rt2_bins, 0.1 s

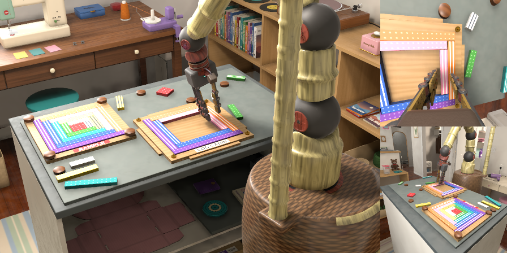R 494 -63 67, -4 -23 -97, -19 -95 23, 35. Base. Camera -697 990 920, 68 -54 -50, -64 -77 -3

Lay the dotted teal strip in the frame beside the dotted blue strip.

0 127 142 131 131 128 138 188 128 128 128
